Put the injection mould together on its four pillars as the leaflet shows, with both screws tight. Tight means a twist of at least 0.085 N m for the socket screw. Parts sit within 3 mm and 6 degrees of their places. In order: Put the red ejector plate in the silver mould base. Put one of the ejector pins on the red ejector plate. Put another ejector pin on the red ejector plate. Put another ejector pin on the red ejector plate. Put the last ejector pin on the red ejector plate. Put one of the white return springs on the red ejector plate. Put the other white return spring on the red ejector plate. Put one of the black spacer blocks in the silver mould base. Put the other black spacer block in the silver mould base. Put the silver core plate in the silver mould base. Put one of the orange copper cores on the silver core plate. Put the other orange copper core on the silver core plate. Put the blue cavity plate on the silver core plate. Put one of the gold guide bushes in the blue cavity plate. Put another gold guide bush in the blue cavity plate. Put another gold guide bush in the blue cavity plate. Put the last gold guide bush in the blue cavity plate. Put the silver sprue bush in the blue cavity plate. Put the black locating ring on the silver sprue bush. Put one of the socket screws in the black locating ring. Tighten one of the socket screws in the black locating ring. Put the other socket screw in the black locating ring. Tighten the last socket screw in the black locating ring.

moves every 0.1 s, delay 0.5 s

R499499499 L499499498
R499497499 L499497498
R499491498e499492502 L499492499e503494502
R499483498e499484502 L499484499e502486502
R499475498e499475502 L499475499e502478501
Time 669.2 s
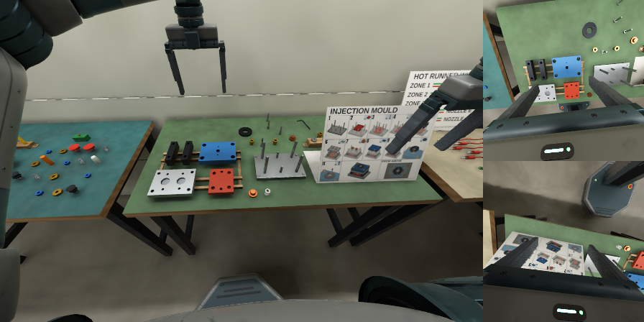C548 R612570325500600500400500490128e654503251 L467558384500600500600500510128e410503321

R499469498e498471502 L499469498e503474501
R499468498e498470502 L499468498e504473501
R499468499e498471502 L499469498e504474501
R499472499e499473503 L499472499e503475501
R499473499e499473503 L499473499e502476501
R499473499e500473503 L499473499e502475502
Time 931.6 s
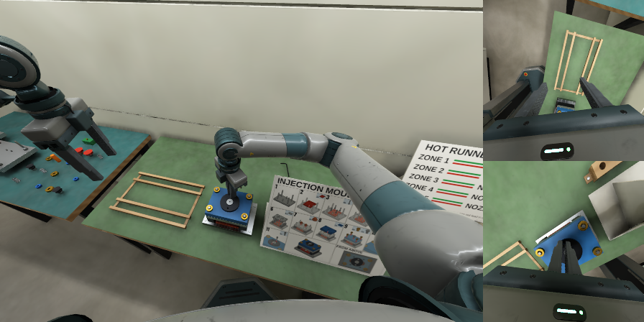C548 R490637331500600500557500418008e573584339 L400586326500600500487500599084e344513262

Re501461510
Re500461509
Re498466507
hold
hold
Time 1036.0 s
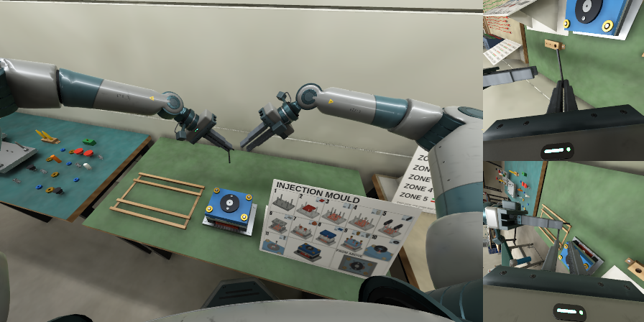C548 R504601361430571494571571507022e626554322 L488611369566575506425566493004e386520316

R508498500 L498522452497500526500e574495500
R501499500 L498526467498500517500e546512509
L498525482e522521514
L498519492e505520514
L499511496e498514510
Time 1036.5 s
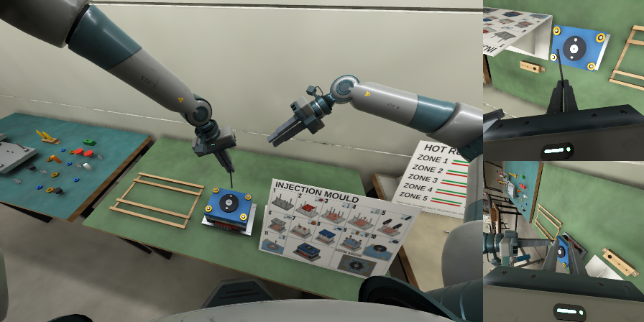C548 R529597364429570494570571507022e638553309 L489617340520598501403520490004e433483312

hold
hold
hold
hold
hold
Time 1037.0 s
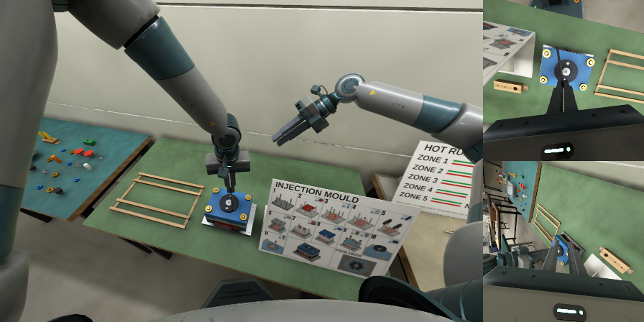C548 R531597364430571494570571507022e639552309 L489627329500600498401500490004e445488316

hold
L499499499
hold
hold
hold
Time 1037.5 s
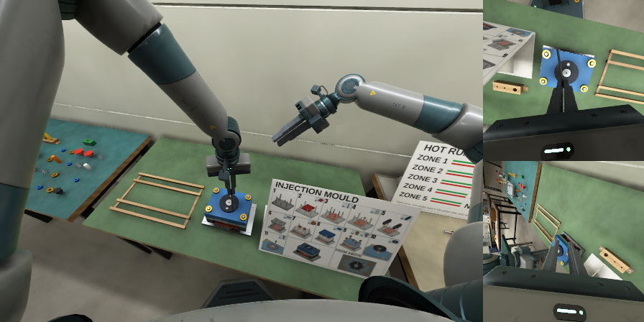C548 R531597364430571494570571507022e639552309 L489627329500600499400500490004e445488316

hold
hold
R498499498 L498500499
hold
hold
R498499499
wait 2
L498504499500509500500e488514509
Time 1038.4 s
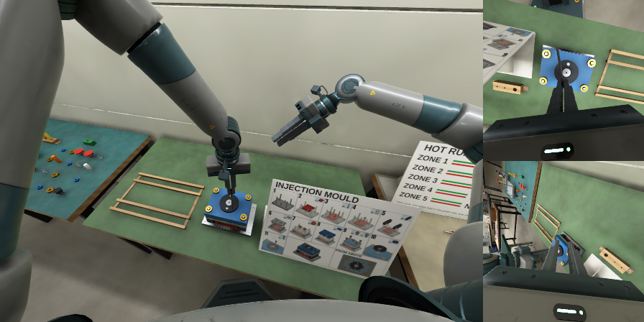C548 R531597364430571494570571507022e639552309 L489627329500600499400500490004e445488316

L497509499500516500500e478525516
L497513500500517500500e476529518
L497512500501512500500e482525515
L498510499e488520511
L499507498e491515508
L500504498500501500500
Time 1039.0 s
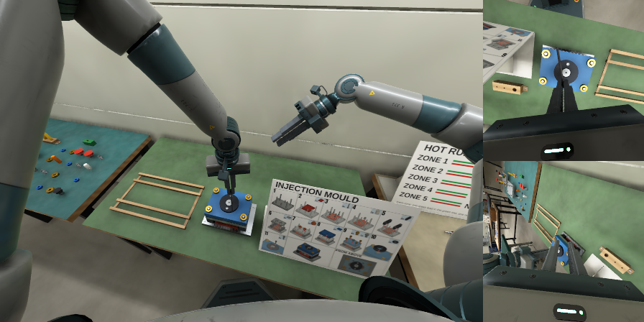C548 R530597364430571494570571507022e638552309 L489628329500600499400500495004e442491318

hold
hold
hold
L499499499
hold
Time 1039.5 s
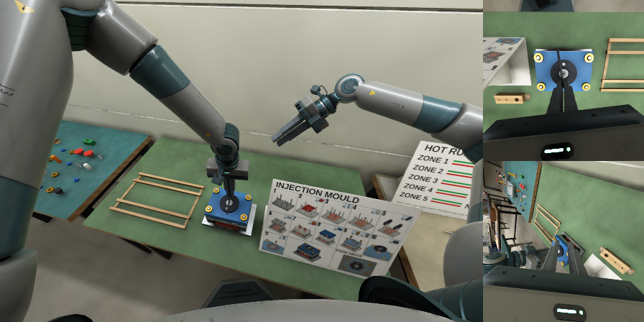C548 R531597364430571494570571507022e639552309 L488633329500600499400500509004e436498322

L499500499500504500500e492509504
L499500499500509500500e483516507
L498500499500513500500e477522509
L498500499500514499500e474525509
L498500499500514499500e475526509
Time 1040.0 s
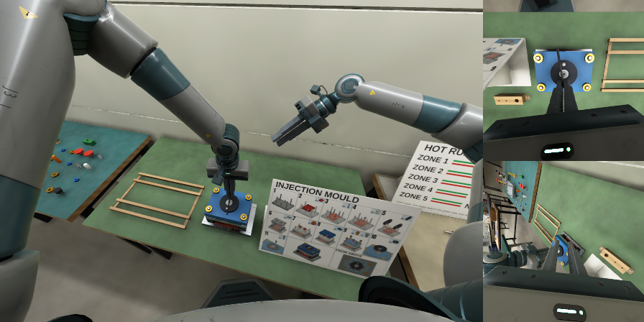C548 R531597364430571494570571507022e639552309 L488633329500600499400500510004e436499323

L498500499500512499500e477525508
L499500499500509500500
hold
hold
hold
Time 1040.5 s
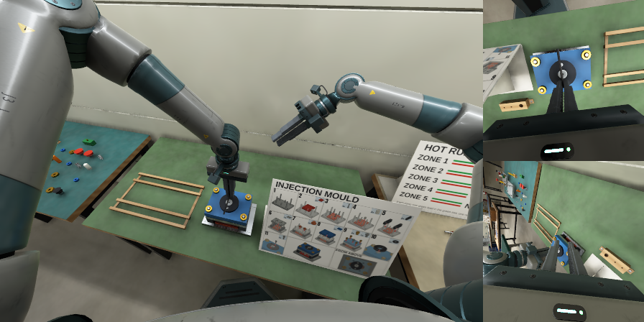C548 R531597364430571494570571507022e639552309 L488633329499600499403500526004e428506325

L499500499501497499500
L500500499501493499500
L500500499500491500500
L500500499500491500500
L500499499500494500500
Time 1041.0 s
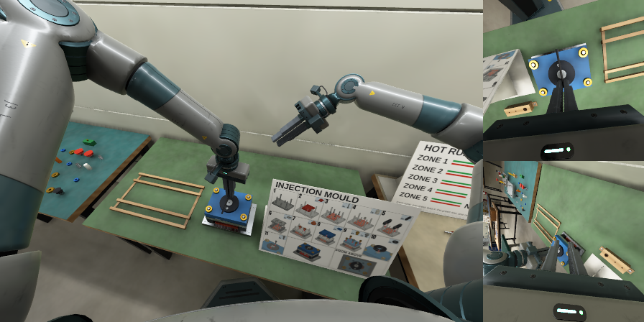C548 R531597364430571494570571507022e639552309 L488634330499600499405499532004e425510327

hold
L499495499
L499491498
L499487498
L499486496
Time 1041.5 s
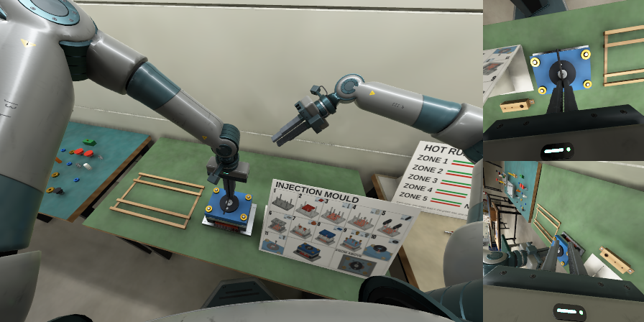C548 R531597364430571494570571507022e639552309 L488634329499600499403500522004e425510327

L497487489
L495490481
L493494473
L492497470
L493498472
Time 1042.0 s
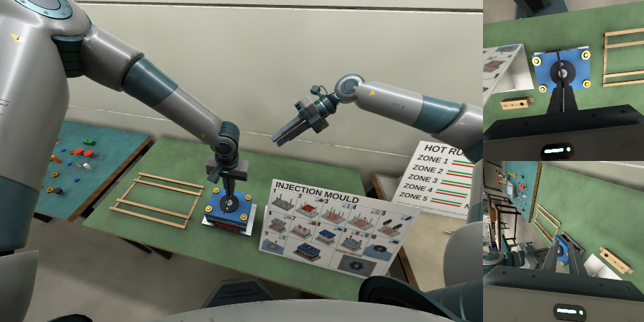C548 R531597364430571494570571507022e639552309 L488631329500600499402500521004e424508326

L495499478
L497499486
hold
hold
hold
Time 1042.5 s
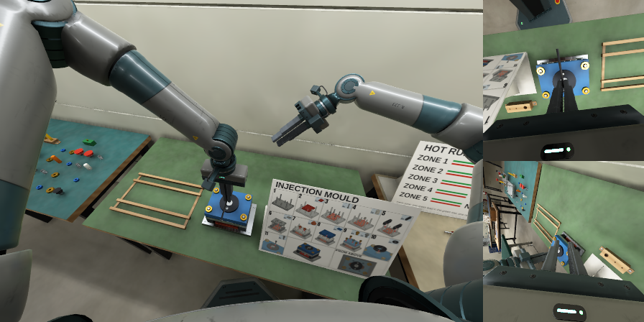C548 R531597364430571494570571507022e639552309 L486628319500600499402500521004e423503323

hold
hold
hold
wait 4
L499501499500492500500
L499503499500484500500
